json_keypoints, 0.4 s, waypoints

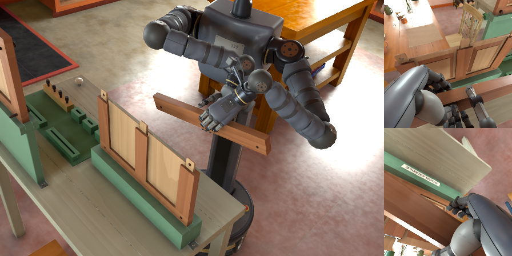R 435 82 354, 94 -29 -19, -12 22 -97, 82, tips 15 -2 124, 21 95 126, 4 95 125, -13 96 122, -28 96 106. L 459 106 377, -26 -47 -84, -95 26 16, 19, tips 16 -30 124, 21 -64 125, 3 -63 125, -13 -62 121, -28 -61 109. Base. Camera 1399 510 1194, -69 -33 -65, -51 86 10
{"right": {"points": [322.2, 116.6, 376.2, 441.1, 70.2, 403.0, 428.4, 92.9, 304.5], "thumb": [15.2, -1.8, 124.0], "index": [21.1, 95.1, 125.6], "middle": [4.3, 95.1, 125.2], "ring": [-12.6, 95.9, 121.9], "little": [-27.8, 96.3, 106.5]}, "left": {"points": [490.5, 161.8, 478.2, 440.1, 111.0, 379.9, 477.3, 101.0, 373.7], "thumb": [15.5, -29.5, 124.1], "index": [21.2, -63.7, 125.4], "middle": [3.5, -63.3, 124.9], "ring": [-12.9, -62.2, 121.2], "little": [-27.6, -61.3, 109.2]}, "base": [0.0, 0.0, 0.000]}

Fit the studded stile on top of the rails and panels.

{"right": {"points": [287.3, 127.6, 383.6, 406.1, 81.2, 410.3, 393.5, 103.9, 311.8], "thumb": [15.3, -1.8, 124.0], "index": [21.2, 95.7, 125.7], "middle": [4.3, 94.9, 125.2], "ring": [-12.6, 95.8, 121.9], "little": [-27.9, 96.5, 106.6]}, "left": {"points": [490.0, 162.2, 479.2, 446.7, 109.4, 379.8, 469.7, 103.2, 376.0], "thumb": [17.0, -56.0, 114.2], "index": [20.5, -48.7, 120.3], "middle": [3.9, -56.8, 122.5], "ring": [-12.7, -58.2, 120.3], "little": [-26.9, -59.9, 108.5]}}
